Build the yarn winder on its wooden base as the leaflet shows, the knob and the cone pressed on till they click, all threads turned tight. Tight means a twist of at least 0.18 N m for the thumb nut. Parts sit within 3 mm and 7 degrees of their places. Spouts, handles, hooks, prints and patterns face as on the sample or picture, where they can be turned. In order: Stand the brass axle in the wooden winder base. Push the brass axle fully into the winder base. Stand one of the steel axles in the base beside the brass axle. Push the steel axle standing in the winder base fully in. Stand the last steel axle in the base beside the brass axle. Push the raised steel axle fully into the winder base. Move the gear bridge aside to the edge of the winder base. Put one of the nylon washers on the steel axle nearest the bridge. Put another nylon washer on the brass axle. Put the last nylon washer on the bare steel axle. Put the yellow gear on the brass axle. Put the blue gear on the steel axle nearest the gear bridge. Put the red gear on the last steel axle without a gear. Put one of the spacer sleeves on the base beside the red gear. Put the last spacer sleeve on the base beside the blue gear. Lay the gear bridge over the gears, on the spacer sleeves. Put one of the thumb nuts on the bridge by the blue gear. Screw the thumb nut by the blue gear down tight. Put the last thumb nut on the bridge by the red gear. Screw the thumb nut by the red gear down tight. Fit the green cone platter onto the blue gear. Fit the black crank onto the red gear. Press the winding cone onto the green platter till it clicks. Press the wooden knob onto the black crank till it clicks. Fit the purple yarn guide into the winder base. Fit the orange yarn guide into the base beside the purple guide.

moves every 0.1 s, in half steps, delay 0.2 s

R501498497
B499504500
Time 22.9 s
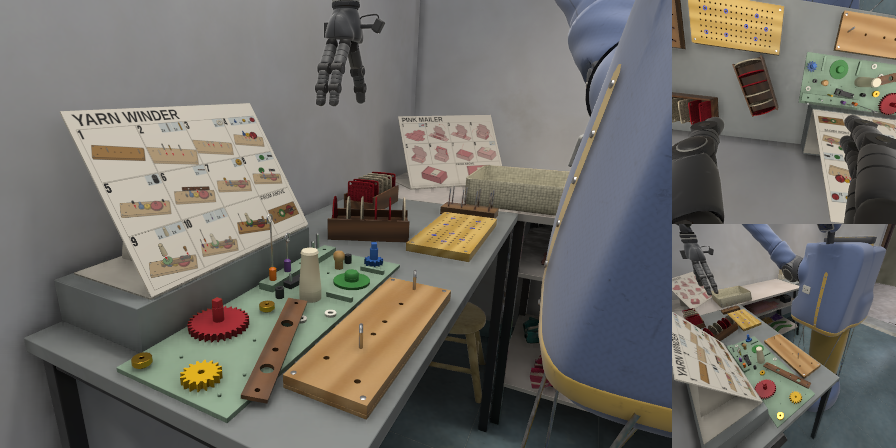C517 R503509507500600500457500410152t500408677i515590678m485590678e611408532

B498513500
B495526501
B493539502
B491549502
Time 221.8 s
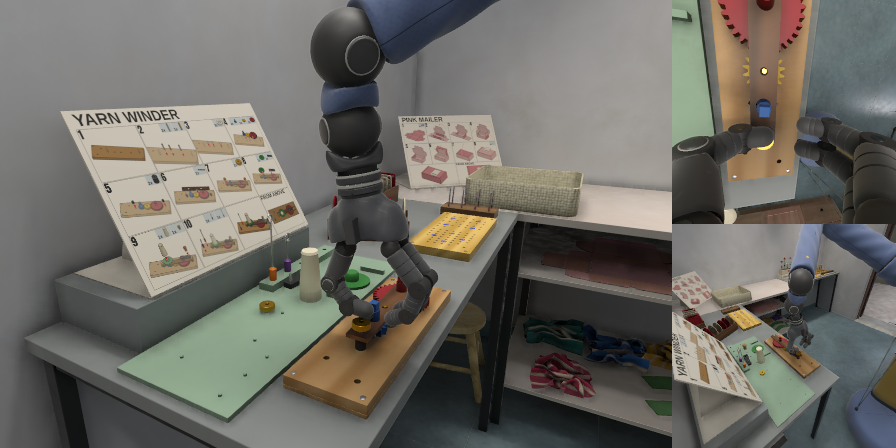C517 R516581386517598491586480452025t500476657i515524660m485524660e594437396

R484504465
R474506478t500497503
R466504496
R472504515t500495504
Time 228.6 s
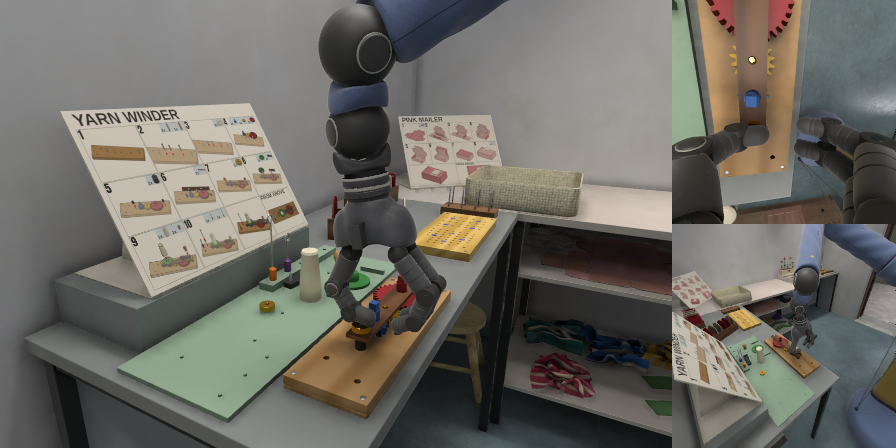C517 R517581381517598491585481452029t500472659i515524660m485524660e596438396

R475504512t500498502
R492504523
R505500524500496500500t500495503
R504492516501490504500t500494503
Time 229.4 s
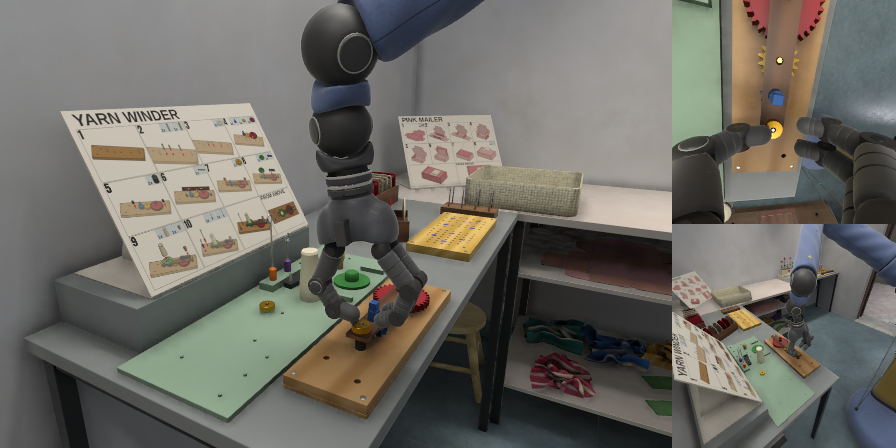C517 R511581385515599494590483460028t500473661i515524660m485524660e590436395

R493504503503468514500t500503498
R492506501503468514500
R494512500503472514500
R497518499502478510500
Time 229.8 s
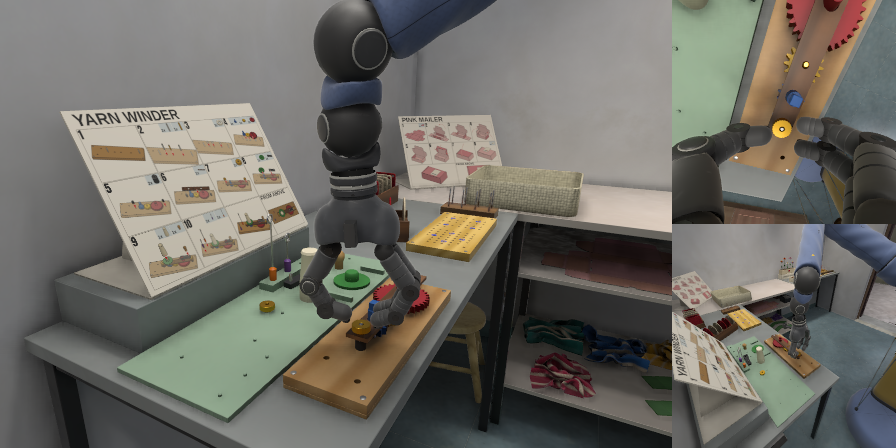C517 R509582386507600499598493482027t500474659i515524660m485524660e594436395

R501520497500486506500
hold
hold
R500496496
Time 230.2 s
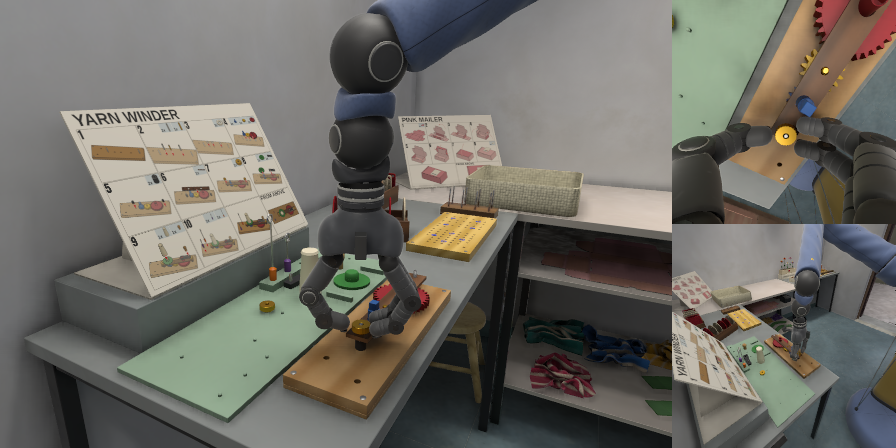C517 R508586386501600500600499496026t500475659i515524660m485524660e599441397

Rt500505500i500495500m500495500
hold
Ri500495500m500495500
Rt500503500i500495500m500495500
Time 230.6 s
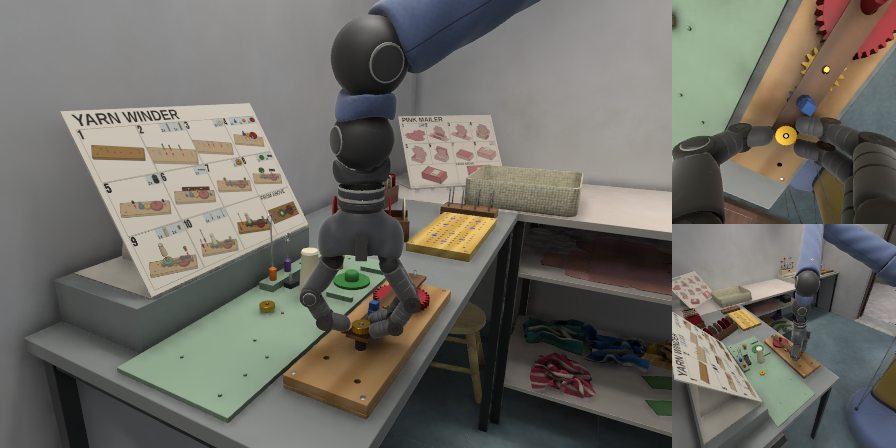C517 R508586386501600500600499496022t500477659i515522660m485521660e600441397

Rt500498500i500495500m500495500
Ri500499500m500498500
Rt500504497i500496498m500497498
Rt500511494i500492495m500493495
Rt500515492i500488493m500489493
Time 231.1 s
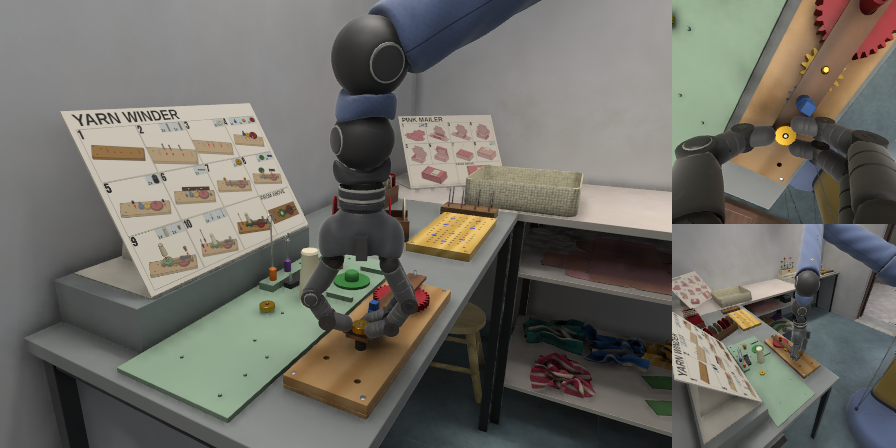C517 R508586386501600500600499496016t500478659i515517661m485517661e600441397

hold
Rt500513494i500488495m500489495
hold
Ri500488494
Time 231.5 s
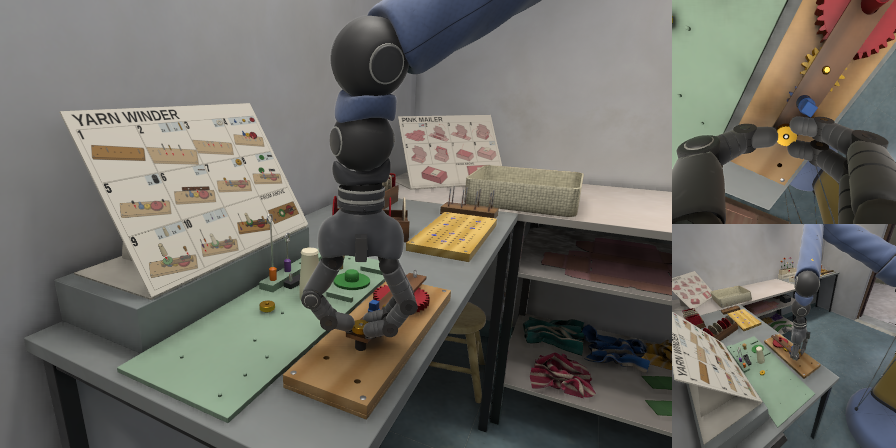C517 R508586386501600500600499496011t500482657i515516660m485515659e599441397

Rm500489495
hold
R499496498500508500500
R500496500500522500500
R500496500500534500500
R502496499500540500500
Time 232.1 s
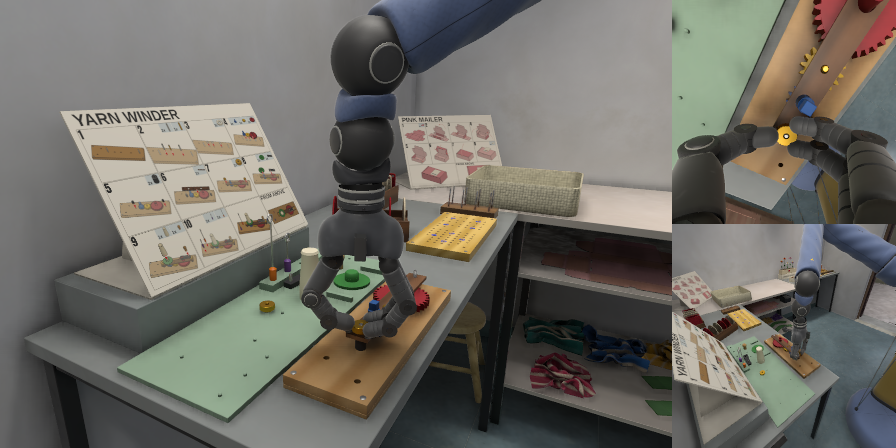C517 R508586386501600500600499492011t500482658i515516660m485515660e600441397

R502498499500542500500
R500498500502542499500
R500496500502540499500
R499496498500540500500
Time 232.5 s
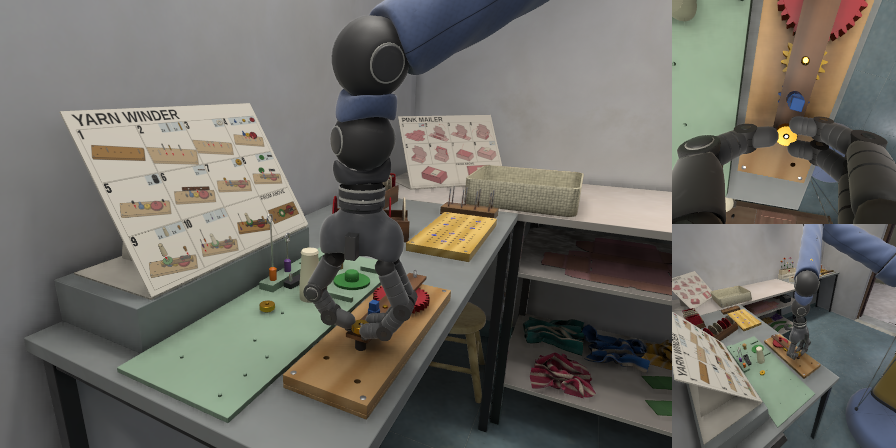C517 R508586386500600500593500464011t500482658i515515660m485515660e601443398

R500498500500542500500
R502496499500542500500
R502496499500536500500
R502498499500526500500
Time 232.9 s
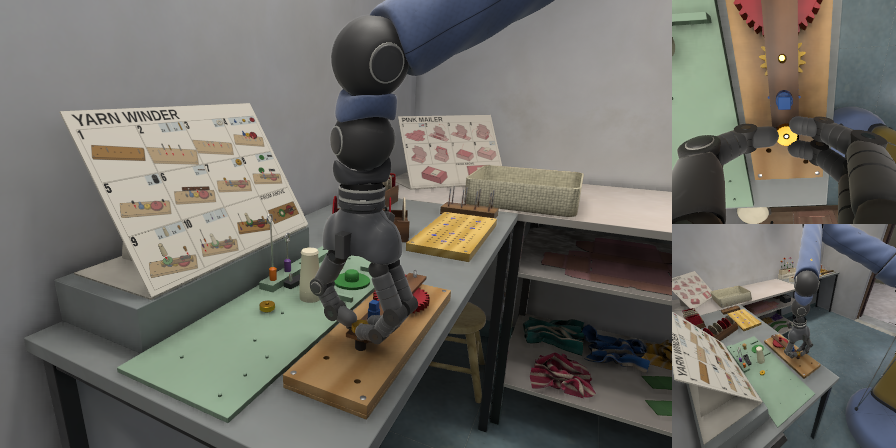C517 R508586386500600500579500438011t500482658i515515660m485516660e601445399

R501496497500518500500
R499496498500516500500
R499498498499516498500
R499496498500514500500m500487493
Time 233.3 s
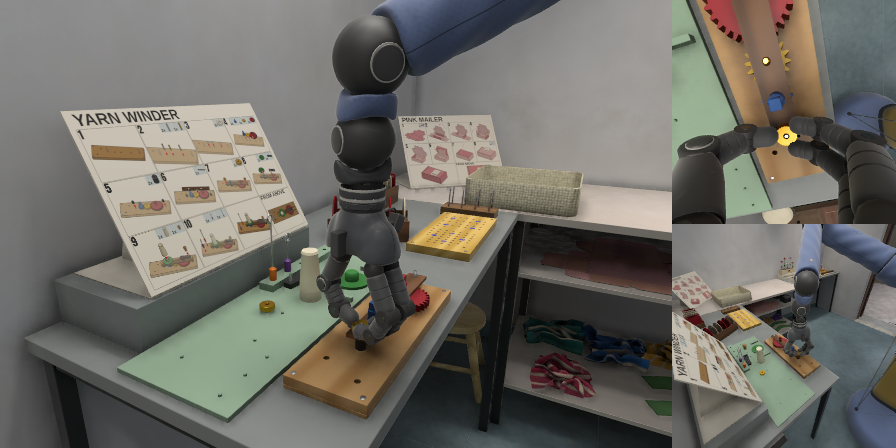C517 R508586386500600500567500425011t500482658i515515660m485516660e603446399

R499496498500514500500
R501498497500514500500
R501498497500516500500
R499496498500516500500
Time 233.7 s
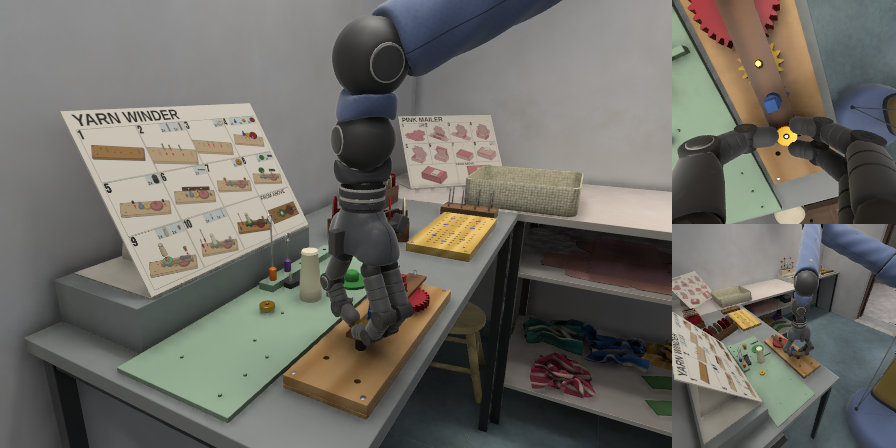C517 R508586386500600500559500419011t500482658i515515660m485516660e603447399

R499496498500514500500
R499498498500514500500
R501496497500498500500
hold
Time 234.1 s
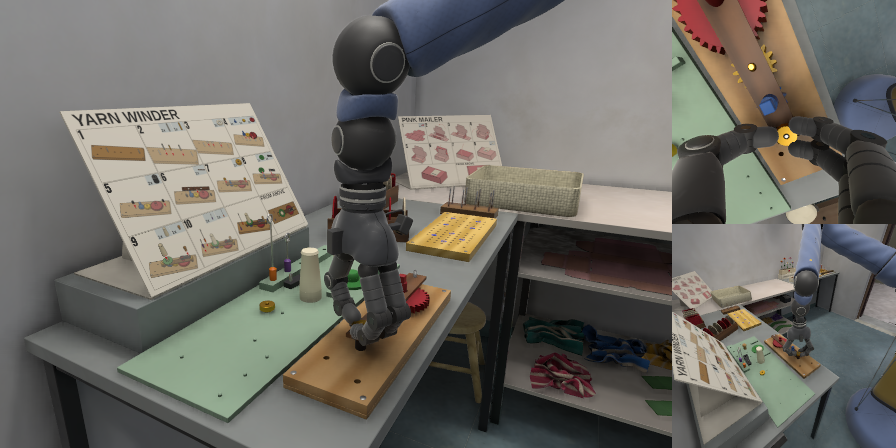C517 R508586386500600500551500414011t500482657i515515660m485516660e603447399

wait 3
Rt500508495i500492496m500491495
Rt500503499i500498499m500497499
Rt500499500i500501500m500501500
Rt500498500i500502500m500502500
Rt500497500i500503500m500503500
Rt500496500i500504500m500503500
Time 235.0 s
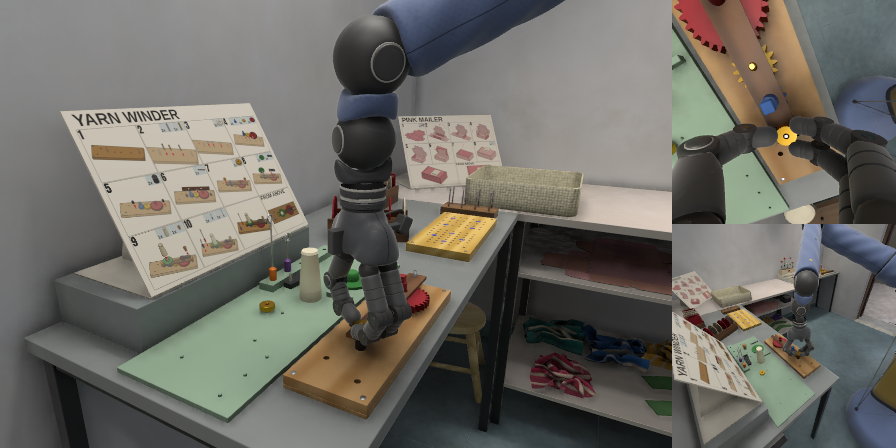C517 R508585386500600500553500415014t500480658i515516660m485518660e603447399

Rm500503500
Rt500499500i500503500
hold
hold
R501494497
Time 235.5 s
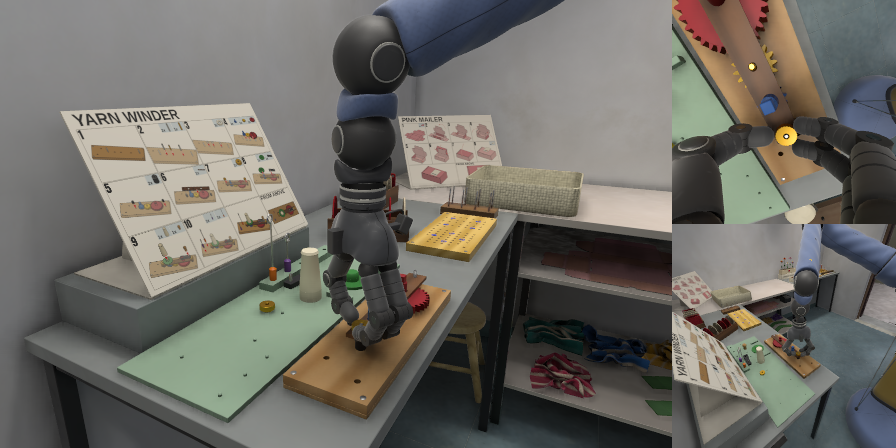C517 R508586386500600500553500415022t500477658i515521660m485521660e603447399

R499480498t500500501
R494464502
R481450516
R461448532t500501500i500499500m500499500
R439464552
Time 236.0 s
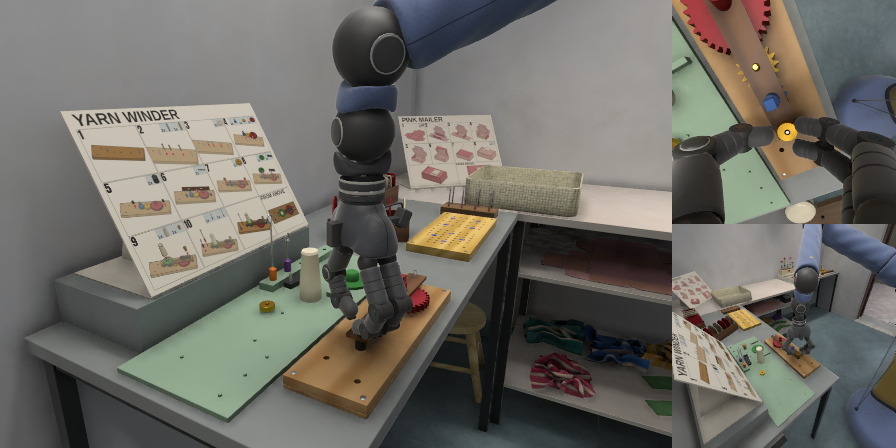C517 R507582387500600500553500415022t500477659i515521660m485522660e604446398

R423484567
R419500572
R419506572
R419510572
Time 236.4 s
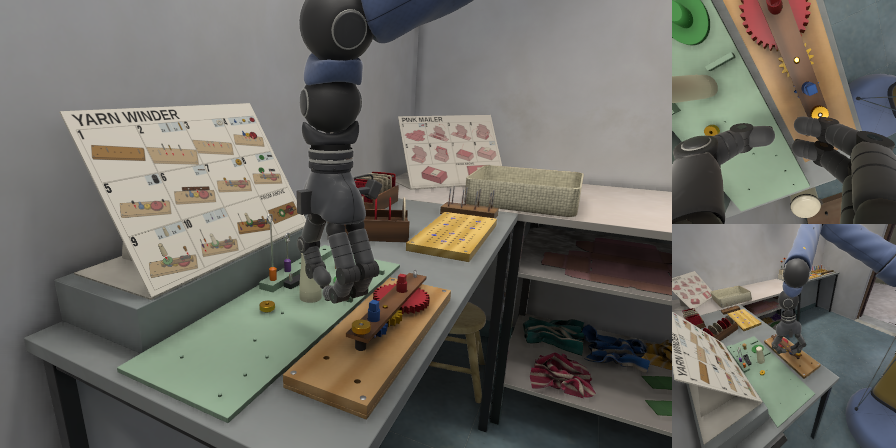C517 R495575397501600499553499415021t500478659i515521660m485521660e593439397

R421514567
R433528558
R449540546
R470542527
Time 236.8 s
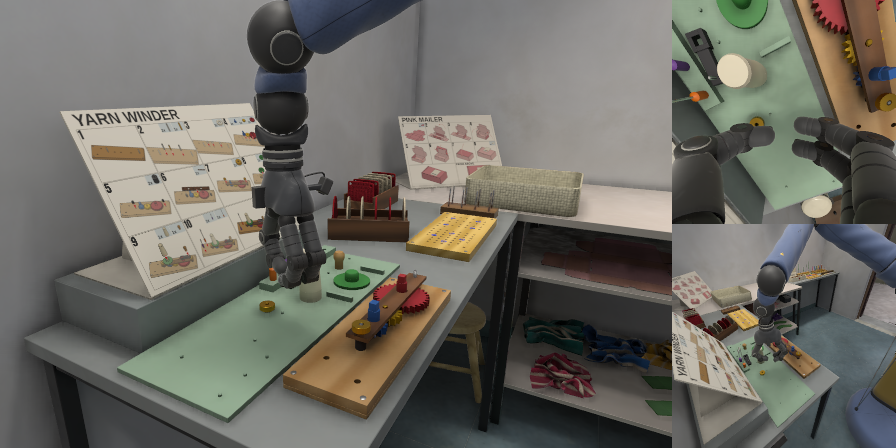C517 R478578412501600499553498415020t500478659i515521660m485521660e574438397

R489534511
R500516500
R503502497
hold
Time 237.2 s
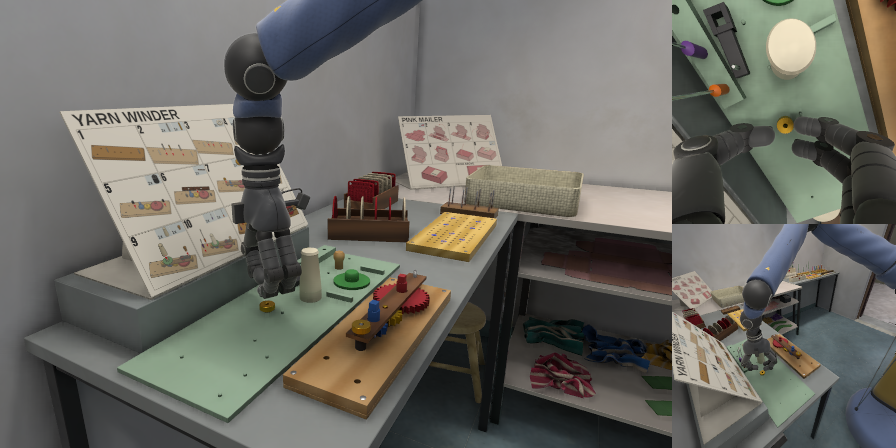C517 R470587419501600499553499415020t500478659i515521660m485521660e563442398

hold
R499512496502500499500
R499524496
R499526496
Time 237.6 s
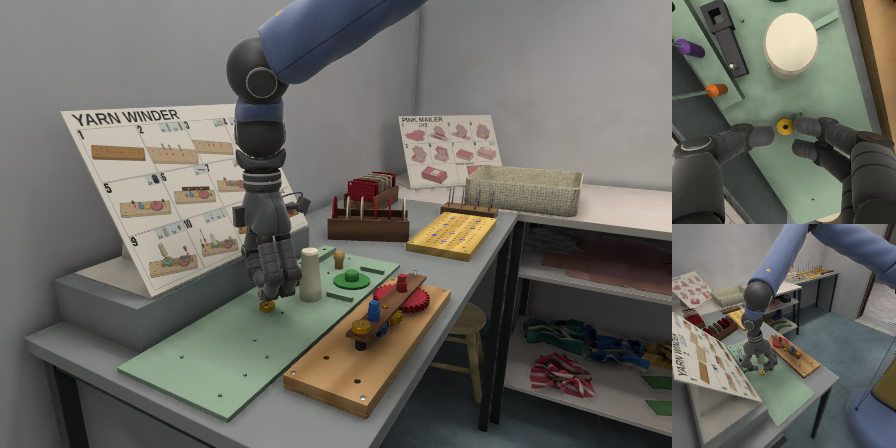C517 R470587419500600500553500415020t500478659i515521660m485521660e563442398

R500518496
R500508496
R501500497
hold
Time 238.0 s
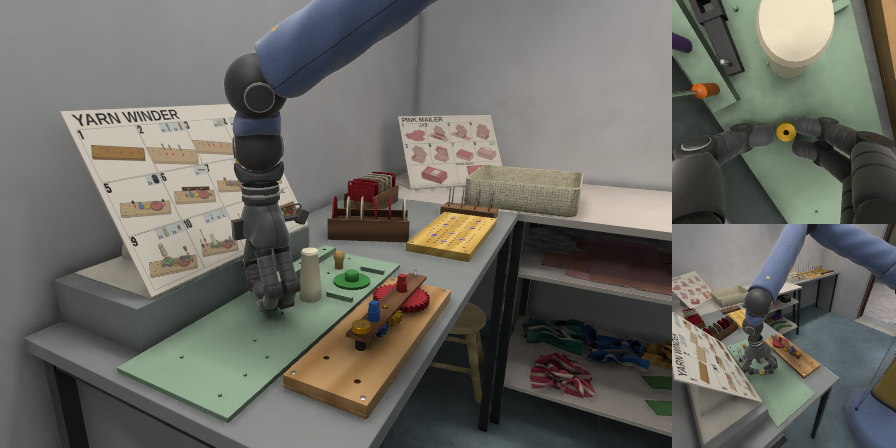C517 R469593419501600500553500415020t500478659i515521660m485521660e561444399

Rt500504500i500496500m500495500
Rt500505500i500495500
Ri500495500m500495500
Rt500504500i500495500m500495500
Rt500500499i500499499m500499499
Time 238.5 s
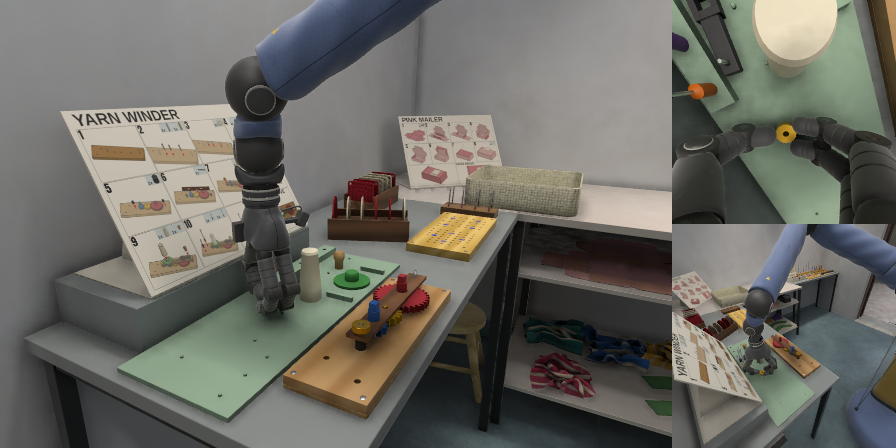C517 R469593419501600500553500415014t500481659i515518660m485517660e561445399

Rt500502498i500498498m500497498
Rt500504497i500497497m500496497
hold
Ri500495498
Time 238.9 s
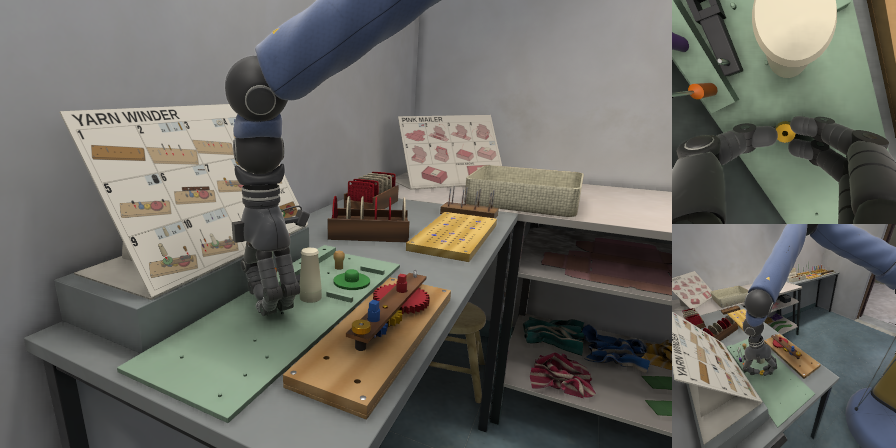C517 R469593419501600500553500415013t500481659i515517660m485516661e561445399

Rt500505498m500495498
hold
hold
R501486497
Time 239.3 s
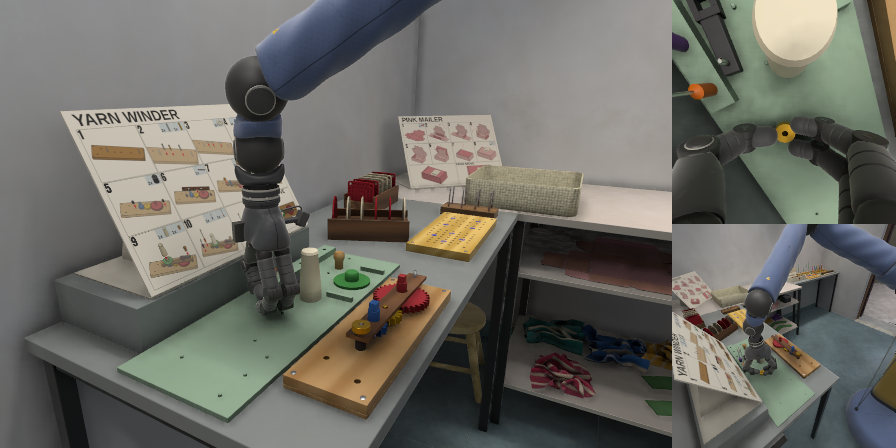C517 R469593419501600500553500415013t500481659i515516660m485516661e561445399

R501472497501498502500
R501454497501496502500
R501440497500494500500
R501420497502492499500
R508406499502488499500
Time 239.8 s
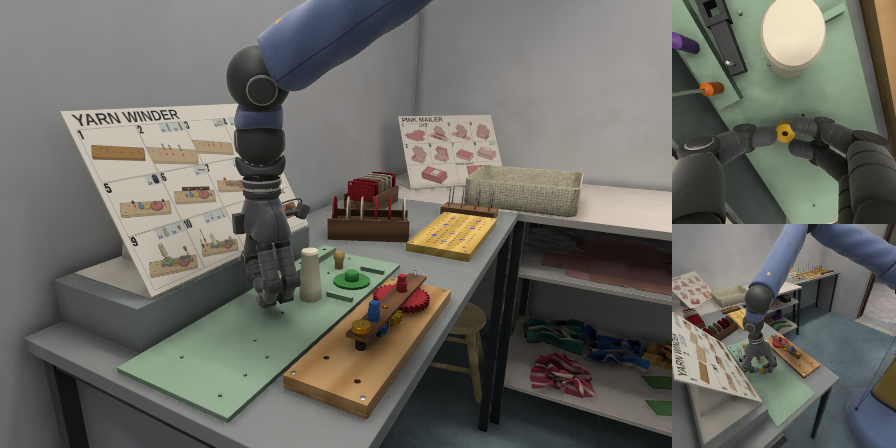C517 R470589419500600500554500416013t500481659i515516660m485516661e563442398

R529408504499484498500
R557420510499482498500
R579446514499482498500e578490497
R593470519500480500500e587504503
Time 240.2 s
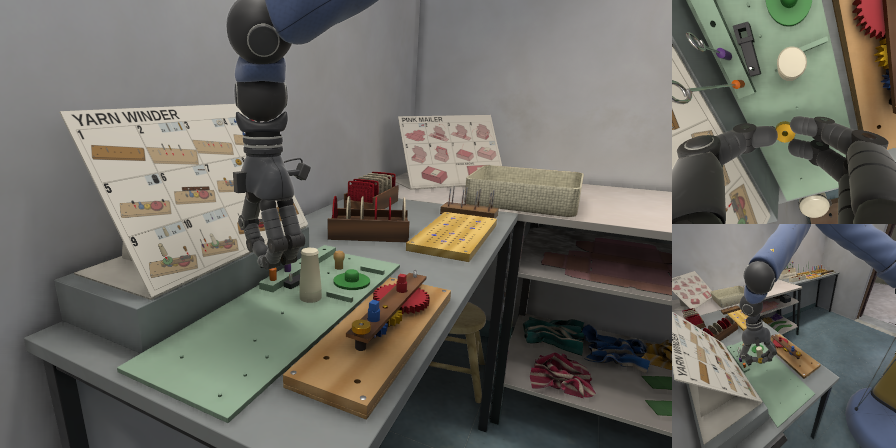C517 R472571419500600501561501421013t500481659i515516660m485516661e569433394

R598490520499480498500
R600500519499480498500
R599506517499480498500
R600510519501480497500
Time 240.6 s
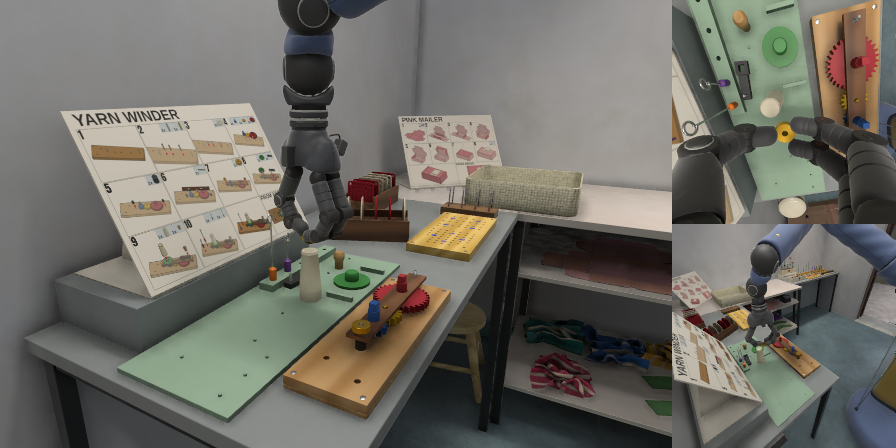C517 R491564424499600501572501430013t500481659i515516660m485516661e589431393

R600512519501480497500
R600514519499482498500
R597520518500484500500
R591528518502486499500
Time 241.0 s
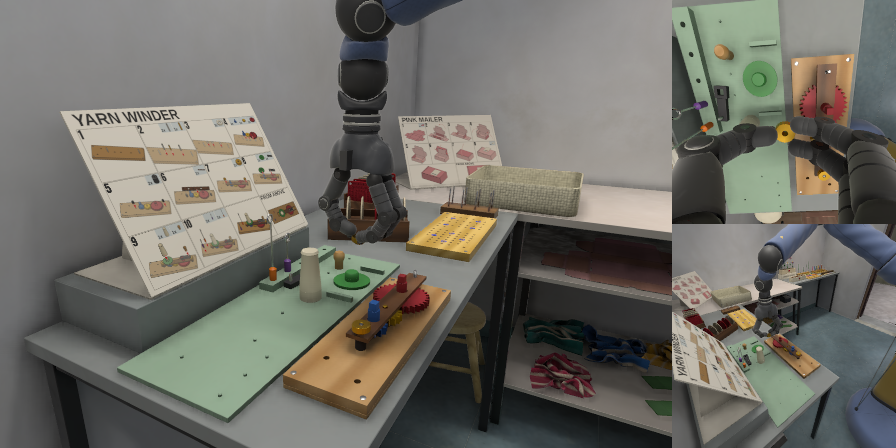C517 R512566429500600501581500442013t500481659i515516660m485516661e607434392

R572538513501488497500
R549544509501492497500
R527540504501494497500
R513530501
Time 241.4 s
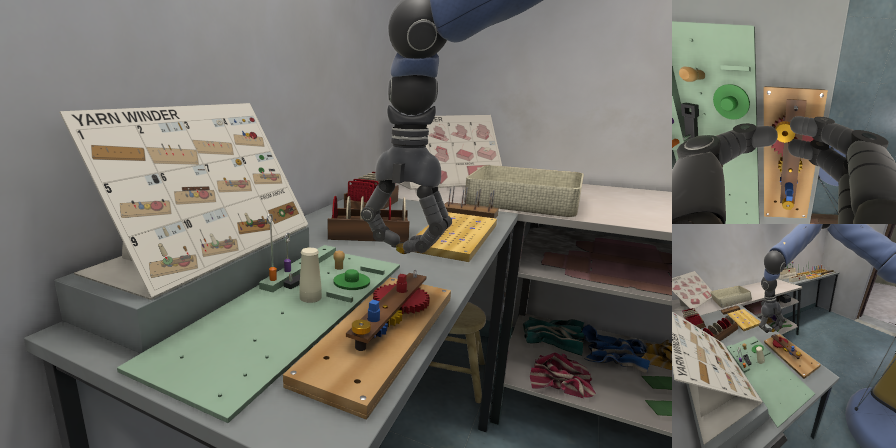C517 R531572433499600500587501451013t500481659i515516660m485516661e621437389

R503512497
hold
hold
R501496497
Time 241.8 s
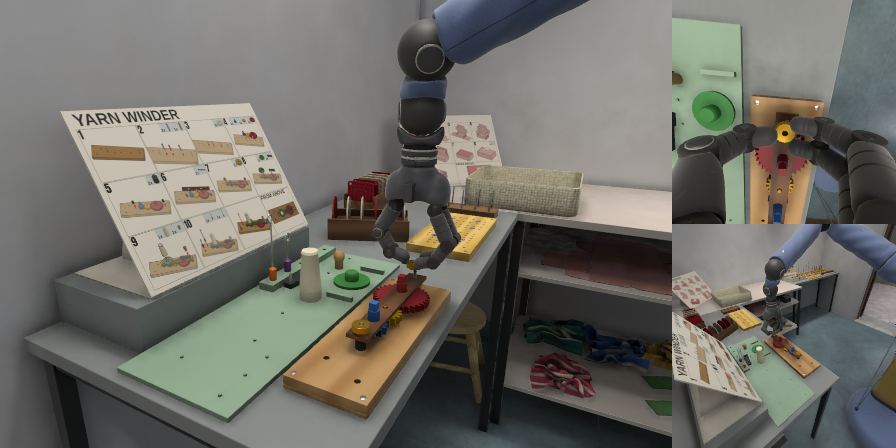C517 R534579434501600500588500453013t500481659i515516660m485516661e622440391

hold
R503498501496500501500
R505498502494502502500
R507498502
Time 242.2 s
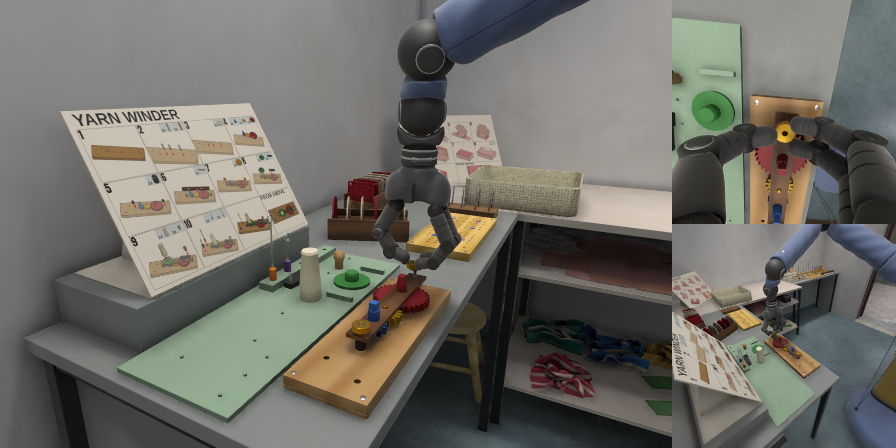C517 R534579434501600500588500453013t500481659i515516660m485516661e622440391

R506498500498500501500
R502498499
R499502498
hold
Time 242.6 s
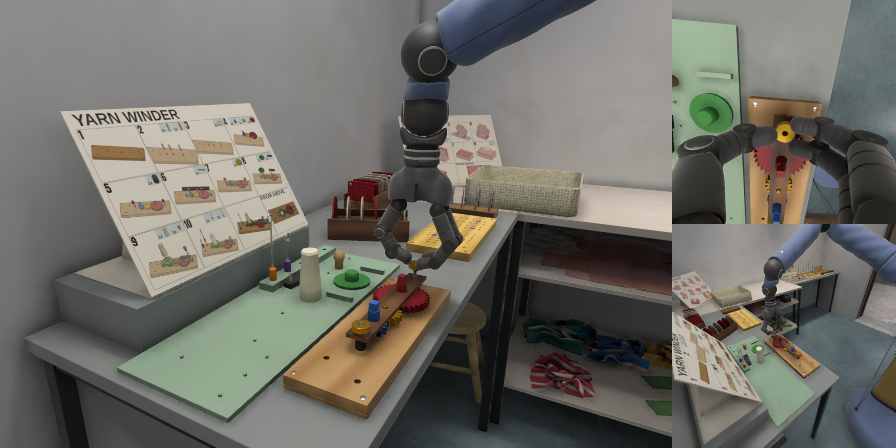C517 R535580435500600497588499453013t500481659i515516660m485516661e623441391

R501502497
R501502497
R501502497
R501502497
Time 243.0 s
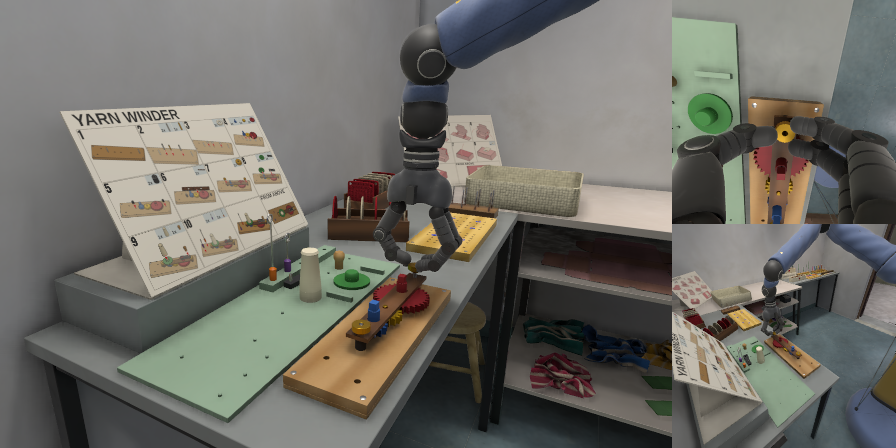C517 R535581435500600497588499453013t500481659i515516660m485516661e622442391

R501504497
hold
R501498497
R501496497
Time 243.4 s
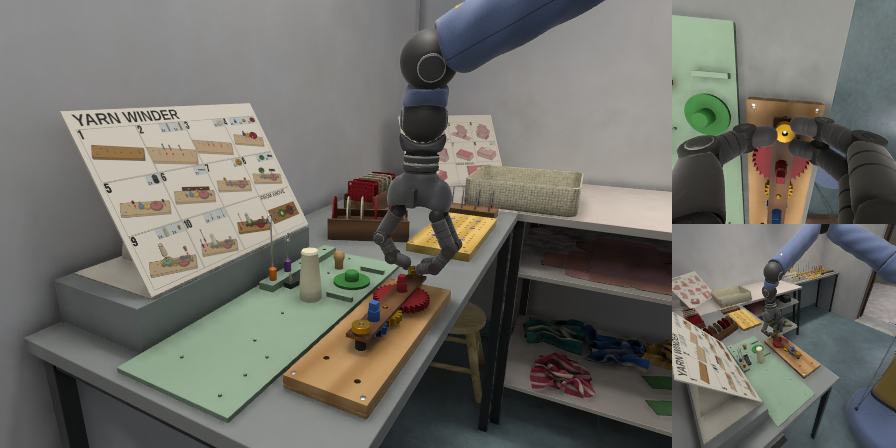C517 R535582434500600497588499453013t500481659i515516660m485516661e622443392

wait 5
Rt500502498i500498499m500497498
Rt500500499i500499500m500499500
Rt500498500i500502500m500502500
Rt500497500i500503500m500503500
Rt500496500i500505500m500505500
Rt500495500i500506500m500507500
Rt500497500m500505499
hold
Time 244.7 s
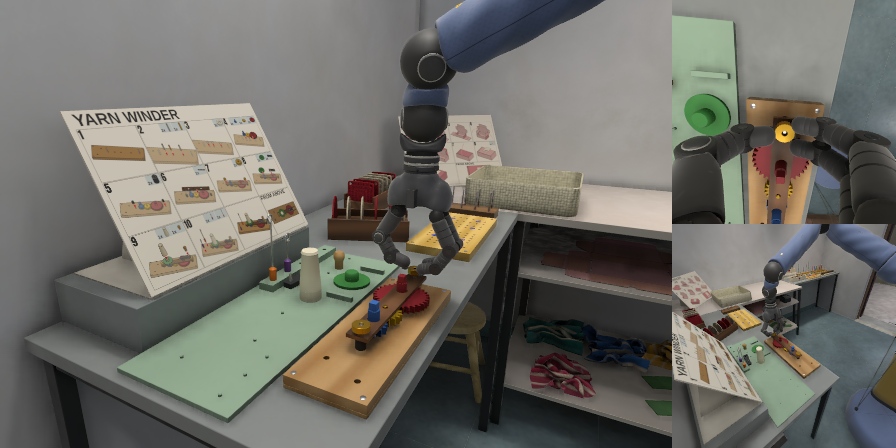C517 R535582434500600497588499453018t500478659i515519660m485519661e622443392

hold
hold
R501492497
R503484497
R509480495498500494500
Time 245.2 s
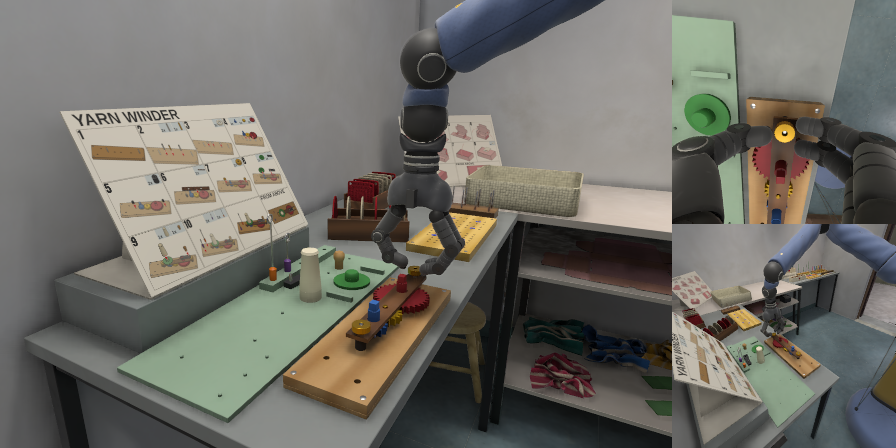C517 R535582434500600497588499453026t500475659i515523660m485524660e622443392

R515484490494502485500
R515492490491502478500
R512500491493502477500
R508504493495500481500
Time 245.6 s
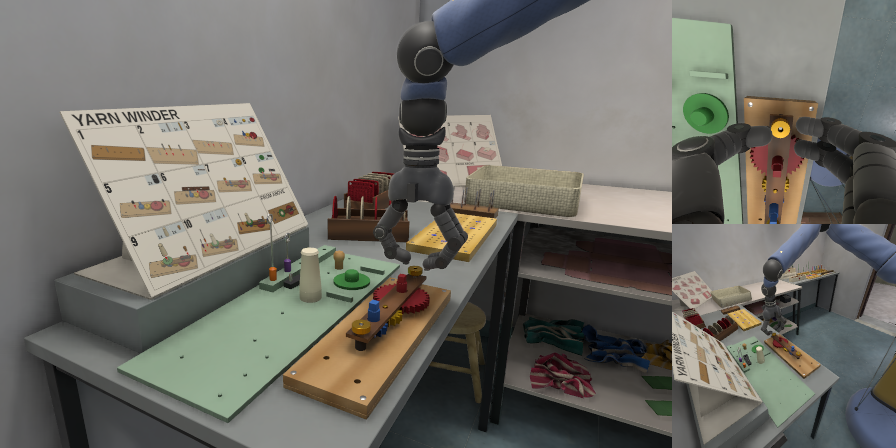C517 R537579433504600496588494452026t500475659i515523660m485524660e619440391

R507508495496500489500
R509508501498500494500
R518506512
R526506511
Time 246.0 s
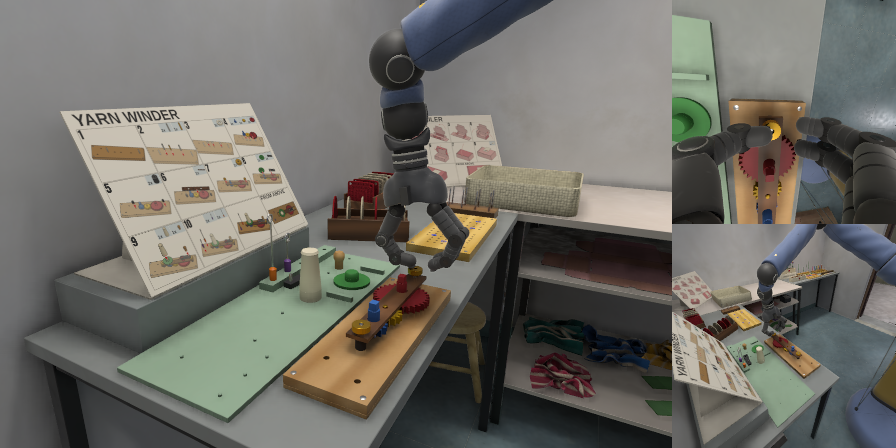C517 R539580433517598491586481452026t500475658i515523660m485524660e608438394

R532506498t500499502
R529504480t500498503
R517504466
R500504461t500498503
